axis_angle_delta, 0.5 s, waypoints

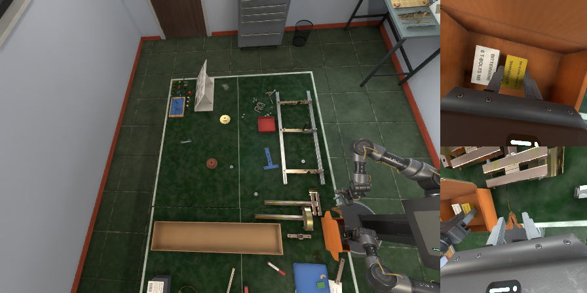R 420 -186 123, 21 23 -95, 3 -97 -23, 36. L 441 31 24, 37 -1 -93, -3 -100 0, 40. Base. Camera 1119 -72 1584, 9 -37 -93, -99 0 -10

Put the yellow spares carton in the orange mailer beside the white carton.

right position: 0.0 0.1 0.0
left position: -0.1 0.0 1.3; rotation: -0.76 -0.44 -0.48 0.1; gripper: 5.5
base: 0.0 0.0 0.0
